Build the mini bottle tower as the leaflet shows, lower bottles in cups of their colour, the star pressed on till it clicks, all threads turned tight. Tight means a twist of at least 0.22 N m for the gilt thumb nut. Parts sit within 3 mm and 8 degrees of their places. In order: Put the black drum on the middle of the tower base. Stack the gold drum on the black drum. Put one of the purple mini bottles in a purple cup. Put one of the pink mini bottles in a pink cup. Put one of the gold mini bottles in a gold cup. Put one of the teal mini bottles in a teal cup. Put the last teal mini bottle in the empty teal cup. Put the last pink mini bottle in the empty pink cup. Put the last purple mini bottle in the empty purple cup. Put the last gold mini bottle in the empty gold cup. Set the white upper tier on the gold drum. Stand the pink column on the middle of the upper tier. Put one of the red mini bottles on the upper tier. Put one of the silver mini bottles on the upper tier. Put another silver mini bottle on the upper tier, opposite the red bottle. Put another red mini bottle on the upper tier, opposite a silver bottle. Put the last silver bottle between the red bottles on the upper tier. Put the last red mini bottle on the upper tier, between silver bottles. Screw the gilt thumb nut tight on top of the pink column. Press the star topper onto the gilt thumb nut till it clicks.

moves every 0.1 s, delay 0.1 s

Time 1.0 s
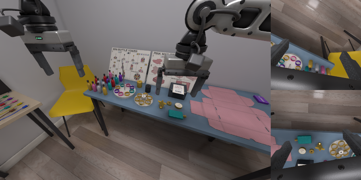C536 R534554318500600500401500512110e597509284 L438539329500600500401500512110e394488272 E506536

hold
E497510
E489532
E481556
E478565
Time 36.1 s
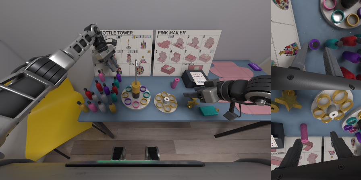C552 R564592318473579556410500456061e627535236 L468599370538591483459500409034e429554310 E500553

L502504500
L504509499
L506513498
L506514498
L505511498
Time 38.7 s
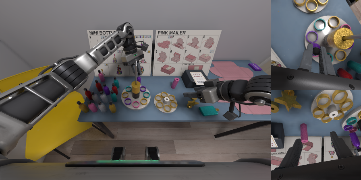C552 R564593318473579555410500456061e627535236 L508594347527591468423500436014e448556310 E500553

L516502490500507500500
L507507496
L502509499
L500507500
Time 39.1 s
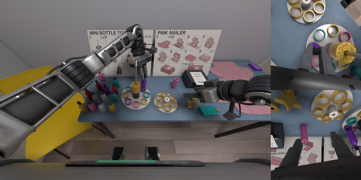C552 R564593318473579555410500456061e627535236 L512596344525591466419500441014e451556309 E500553

hold
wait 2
L500501500
L499503500
L499505500
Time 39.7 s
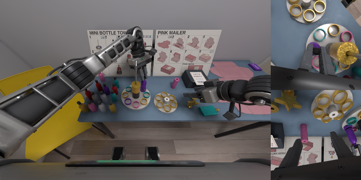C552 R564593318473579555410500456061e627535236 L512597344525591466419500441014e451557309 E500553

L500507501
L500508500
L500508500
L500506500
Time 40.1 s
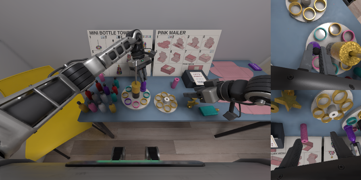C552 R564593318473579555410500456061e627535236 L512600344525591466419500441014e451558309 E500553

L500504500499500500517
hold
hold
hold
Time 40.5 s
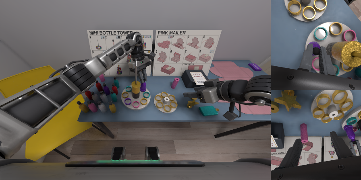C552 R564593318473579555410500456061e627535236 L512602345525590465419500441014e452558309 E500553

hold
hold
L500499500
L500493500
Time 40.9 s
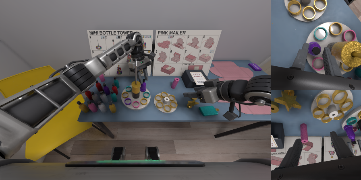C552 R564593318473579555410500456061e627535236 L512602345525590465419500441031e452558309 E500553

L499485500501500500500
L494475503501498501500
L486469506501497501503
L470478511502495502500e472486506
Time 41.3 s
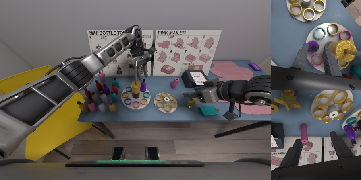C552 R564593318473579555410500456061e627535236 L510594345525591467421500439031e450556310 E500553

L456491515503492503500e462491504
L449500518502492503500
L447504519502493502500
L446505520502494502500
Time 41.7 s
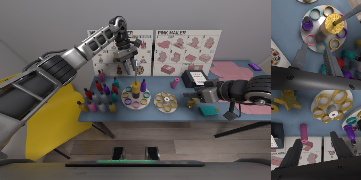C552 R564593318473579555410500456061e627535236 L489590353525593473428500431034e433552311 E500553

L446505519502494503500
L446505519502494503500
L446506519502494503500
L446505519502494502500
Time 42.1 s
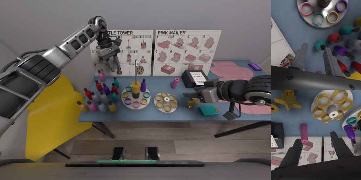C552 R564592318473579555410500456061e627535236 L466593362524595478435499424034e422551309 E500553

L447504519502494502500
L448504519503494503500
L452505517502494503500
L464507512502495502500
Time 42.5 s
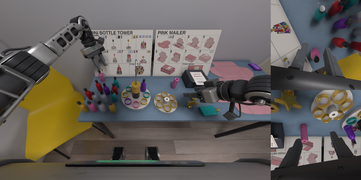C552 R564592318473579555410500456061e627535236 L446594369523596483441500419034e418548309 E500553

L479508507502497502500
L491511503
L500512500
hold
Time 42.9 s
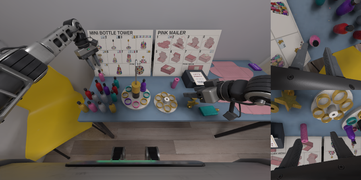C552 R564592318473579555410500456061e627535236 L438598372522597486444500417034e417546309 E500553

L501502499
L500500500
hold
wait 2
L502504500
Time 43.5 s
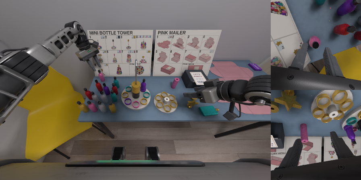C552 R564592318473579555410500456061e627535236 L439599372521597486444500417034e417548308 E500553

L503509499
L503514498
L503515498
L503511499
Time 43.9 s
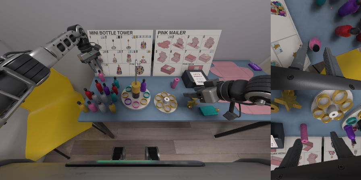C552 R564592318473579555410500456061e627535236 L440605371521597486444500417034e418550308 E500553

L502506500
hold
hold
L500500500500500500476
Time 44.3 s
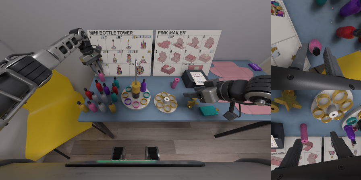C552 R564592318473579555410500456061e627535236 L440606371521597486444500417034e418551308 E500553

hold
hold
L500500499500500500494
L500499499
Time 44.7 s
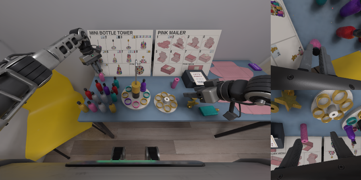C552 R564593318473579555410500456061e627535236 L440606371521597486444500417015e418551308 E500553

L500493500
L500484500499500500504
L501469500
L503456500
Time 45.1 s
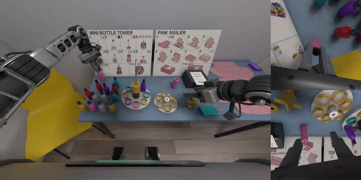C552 R564593318473579555410500456061e627535236 L441599371521597485444499417015e417548308 E500553

L512451497
L523454492e498489500
L536467488
L547480485e505499501
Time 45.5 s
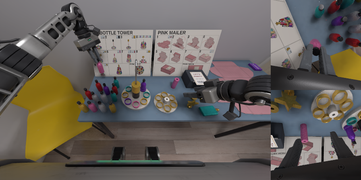C552 R564592318473579555410500456061e627535236 L450581368521597485444500417015e416543309 E500553

L553492483e507499502
L554497482e509497503
L554500482
L554500482
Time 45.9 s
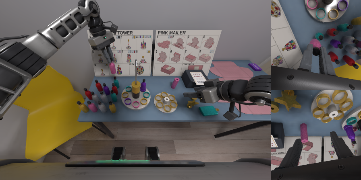C552 R564593318473579555410500456061e627535236 L472579360521597485444499417015e421542310 E500553

L554502482
L552504483
L546516485
L538527488
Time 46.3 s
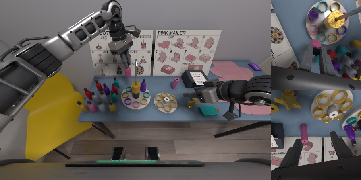C552 R564593318473579555410500456061e627535236 L492580353521597485444499417015e429544312 E500553

L523532492
L510530496
L502524499
L501517500
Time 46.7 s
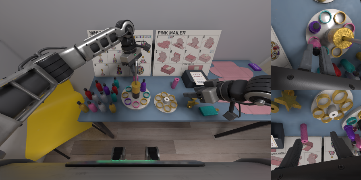C552 R564593318473579555410500456061e627535236 L501595350521597485444499417015e435551311 E500553

L500508500
hold
hold
hold
L499501500501500500500
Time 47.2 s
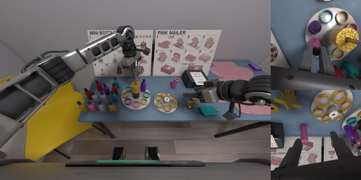C552 R564593318473579555410500456061e627535236 L501597350521597485444499417015e435552311 E500553

L499503500501500499500
L500506500
L500507500
L500508500
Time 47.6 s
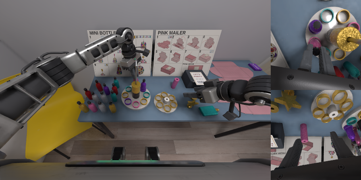C552 R564593318473579555410500456061e627535236 L501599350522596486444501417015e434553311 E500553

L500508500
L500506500
L500504500500500500517
hold
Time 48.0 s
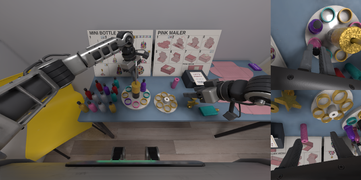C552 R564593318473579555410500456061e627535236 L501602350522596486444501417016e434554310 E500553

hold
hold
L500499500
L500493500
L499487500500500501500
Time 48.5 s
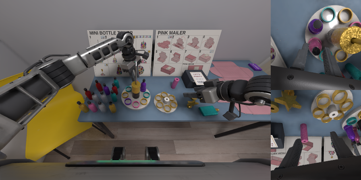C552 R564593318473579555410500456061e627535236 L501601350522596486444501417032e434554310 E500553

L494485501501502502500
L486486501502504504500
L470491503504507505500
L456497505505508506503
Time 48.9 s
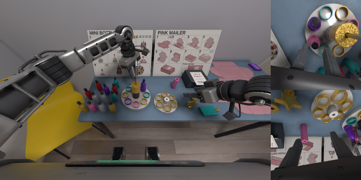C552 R564593318473579555410500456061e627535236 L498596350519597487442500419032e433551311 E500553

L448500502505509507500
L449501495506510508500
L458500482508511509500
L470500468509512509500
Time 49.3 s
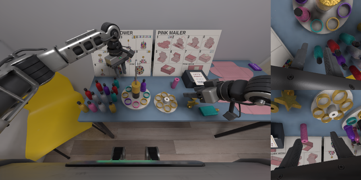C552 R564593318473579555410500456061e627535236 L477595351508599494431501427035e418549308 E500553

L484500457509512508500e470504484
L494501450508511507500e480506487
L500500448508511506500
L501499449508510506500e491495495
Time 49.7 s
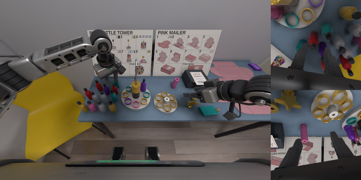C552 R564592318473579555410500456061e627535236 L468595332495599509418501442035e403550301 E500553

L502500451507509506500e495489500
L502500456506508505500e500483504
L501503470505506504500e501490504
L500506484503504502500e503497502
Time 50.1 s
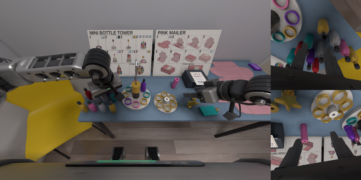C552 R564592318473579555410500456061e627535236 L468595312490597521411501454035e402546301 E500553

L499510494501502501500
L499511500
hold
L500502501
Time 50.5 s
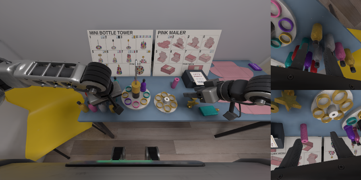C552 R564592318473579555410500456061e627535236 L468599310489597523410500456035e402547301 E500553

hold
hold
L499505502
L499510503
L498514503
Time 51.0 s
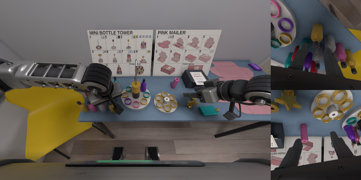C552 R564592318473579555410500456061e627535236 L468601310489597523410500456035e402548301 E500553

L498514503
L499511503
L499507502
hold
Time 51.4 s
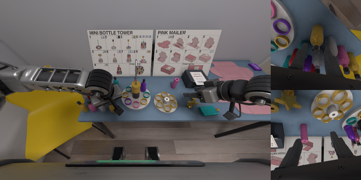C552 R564592318473579555410500456061e627535236 L467606312489597523410500456035e401550300 E500553

L500501500
L500500500500500500476
hold
hold
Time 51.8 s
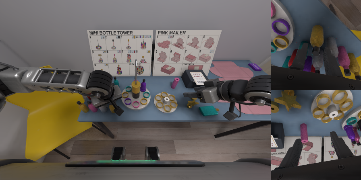C552 R564592318473579555410500456061e627535236 L467606312489597523410500456015e401550300 E500553

L500500500500500500494
L501498500
L501492500
L502485501500500500504
L508478502
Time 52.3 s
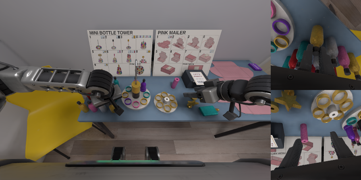C552 R564592318473579555410500456061e627535236 L467604312489597523410500456014e401548300 E500553

L518475505
L535481510e535486523
L548490513e548485526
L554494514
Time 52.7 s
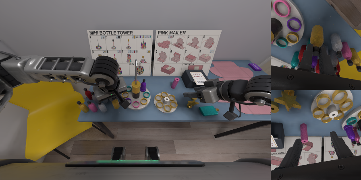C552 R564592318473579555410500456061e627535236 L475596314489597523410500456015e410544306 E500553

L554495514
L553495514
L550495514
L540498511
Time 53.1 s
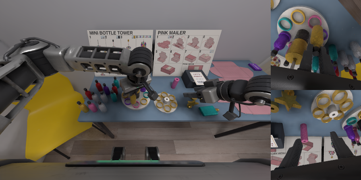C552 R564593318473579555410500456061e627535236 L501594320488597522410499456015e438541314 E500553

L527502507
L513508504
L504511501
L500508500
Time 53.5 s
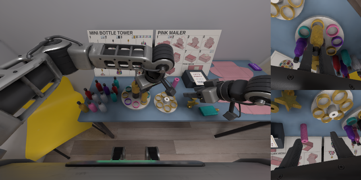C552 R564593318473579555410500456061e627535236 L511596323488597523410500456015e445542313 E500553

hold
hold
hold
L500502500
L500504500
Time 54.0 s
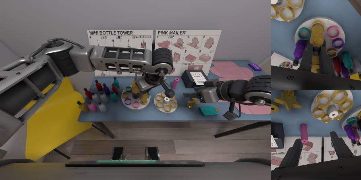C552 R564593318473579555410500456061e627535236 L511597322489597523410500456015e445543313 E500553

L499506500
L499507500
L500508500
L500508500
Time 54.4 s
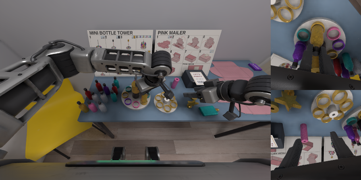C552 R564593318473579555410500456061e627535236 L511599322489597523410500456015e445544313 E500553

L500506500
L500504500500500500517
hold
hold
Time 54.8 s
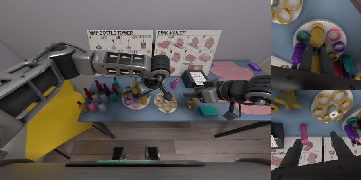C552 R564593318473579555410500456061e627535236 L511602323489597523410500456026e445545313 E500553

hold
L500499500
L500494500
L500487500
L498477500500501500500
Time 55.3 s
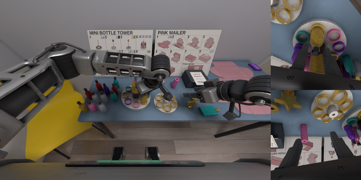C552 R564593318473579555410500456061e627535236 L511601322489597523410500456032e445544313 E500553

L494471500500503500503
L482477499500504500500
L470489498500504500500
L459499500500504500500
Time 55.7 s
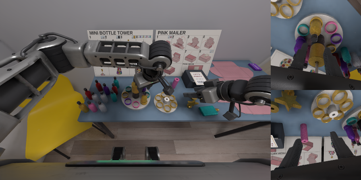C552 R564593318473579555410500456061e627535236 L506591322490597523408500460035e437539314 E500553

L452505502500505500500
L449507504500505500500
L449508506500504500500
L452507507500504501500
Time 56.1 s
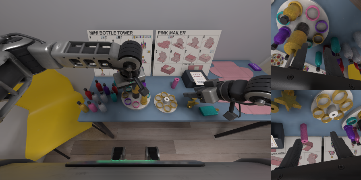C552 R564593318473579555410500456061e627535236 L485592324492597524406501466035e415539309 E500553

L456507506500504501500
L467508505500503500500
L479510505500502500500
L490511504
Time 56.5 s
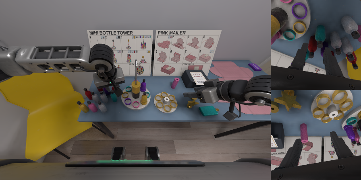C552 R564593318473579555410500456061e627535236 L469596327493597525404501471035e401540301 E500553

L496511503
L499507502
hold
hold
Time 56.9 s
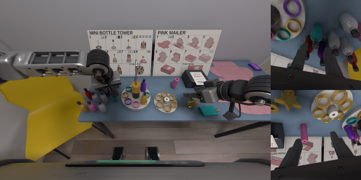C552 R564593318473579555410500456061e627535236 L467600328493597525404500472035e400541301 E500553

hold
L500505501
L500509502
L499513503
L499514504
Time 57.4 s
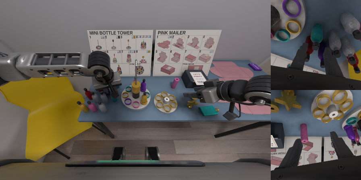C552 R564593318473579555410500456061e627535236 L467602328493597525404500472035e400543301 E500553

L499512503500501500500
L500507502
hold
hold
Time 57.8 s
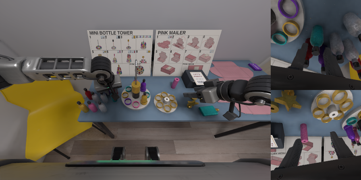C552 R564593318473579555410500456061e627535236 L467606329493597525404500472035e401544301 E500553

L500500500500500500476
hold
hold
L500500500500500500494
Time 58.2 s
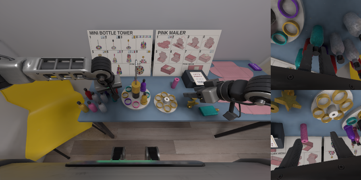C552 R564593318473579555410500456061e627535236 L467606330493597525404500473015e401544301 E500553

L500499500
L500493500
L501486499500500500504
L508480496
L517477491
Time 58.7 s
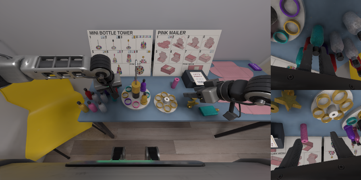C552 R564593318473579555410500456061e627535236 L467603329493597525404500472015e401542301 E500553

L529474485
L537473481
L540472479
L541471479
